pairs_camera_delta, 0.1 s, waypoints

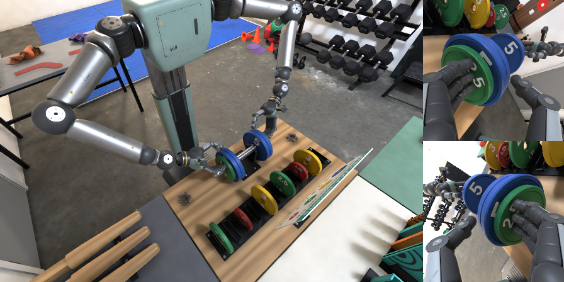R 37 66 869, 89 -2 45, -1 100 7, 57, tips 0 -37 145, 23 39 147, 0 38 146, -23 39 147. L 223 -51 954, -49 85 -18, -75 -52 -42, 59, tips 0 37 145, 23 -40 146, 0 -40 146, -23 -40 146. Base. Camera 866, -5 -63 -77

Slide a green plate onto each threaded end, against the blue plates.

R: position x=+2 y=-1 z=+1 rotation rx=+0.3 ry=-0.1 rz=-0.3 grip=-1 thumb thumb_x=+0 thumb_y=+0 thumb_z=+0 index index_x=+0 index_y=-4 index_z=+0 middle middle_x=+0 middle_y=-2 middle_z=+1 ring ring_x=+0 ring_y=-2 ring_z=+0 | L: position x=-4 y=+2 z=-1 rotation rx=-0.2 ry=+0.0 rz=+0.4 grip=-4 index index_x=+0 index_y=+4 index_z=+1 middle middle_x=+0 middle_y=+5 middle_z=+1 ring ring_x=+0 ring_y=+2 ring_z=+1 | base forward=+0 left=+0 turn_left=+0.0
